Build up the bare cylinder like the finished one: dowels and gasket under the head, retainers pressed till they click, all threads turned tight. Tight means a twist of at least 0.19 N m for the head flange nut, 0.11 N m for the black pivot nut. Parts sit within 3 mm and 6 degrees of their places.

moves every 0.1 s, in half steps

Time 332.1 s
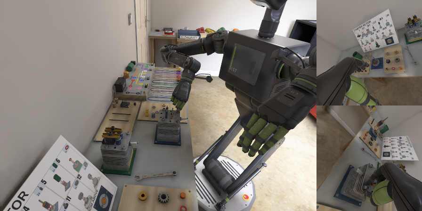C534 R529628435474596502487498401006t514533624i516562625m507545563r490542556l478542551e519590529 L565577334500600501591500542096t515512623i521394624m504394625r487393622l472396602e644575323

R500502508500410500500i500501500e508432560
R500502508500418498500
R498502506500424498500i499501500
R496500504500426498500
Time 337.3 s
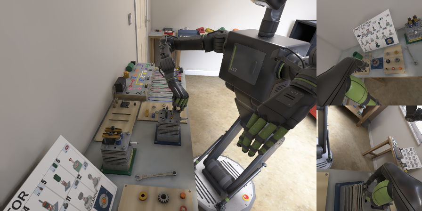C534 R528629435485596478580499440005t515534623i516562625m507545563r490542556l478542551e518577534 L565577334500600501591500542096t515512623i521394624m504394625r487393622l472396602e644575323

R498500504500398498500
R498498502500400498500i500498499
R498496500500414500500
R500496500500446502500i500499500
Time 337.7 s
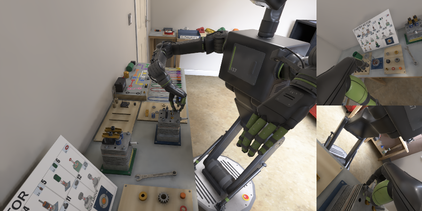C534 R528628435502596473600498503004t515534623i516561625m507545563r490542556l478542551e513582519 L565577334500600501591500542096t515512623i521394624m504394625r487393622l472396602e644575323

R500498502500478502500
hold
hold
hold
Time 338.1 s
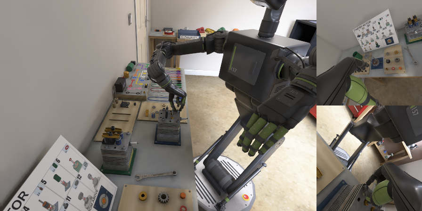C534 R528628435503596474600499508004t515534623i516561625m507545563r490542556l478542551e513582516 L565577335500600501591500542096t515512623i521394624m504394625r487393622l472396602e644575323

hold
R502498500500502500500t500500501i500498500m499499511r500498510l501497509
R502498500500504500500t500502500i500495499m499499510r500498509
Rt501508498i501490497m500500506r500499505l500499505
